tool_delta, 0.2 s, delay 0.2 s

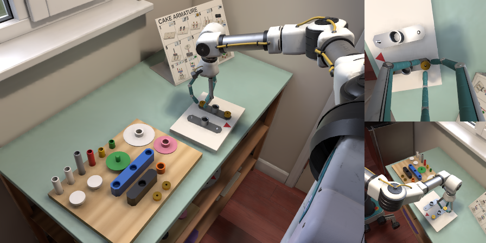R 137 779 947, 0 100 0, -31 0 95, 34, tips 0 -23 199, 21 12 199, -20 12 199. Base. Camera 830, 5 69 73, 100 -7 0

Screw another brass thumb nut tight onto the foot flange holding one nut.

R500500500500500374499t500501500i500500500m500499500
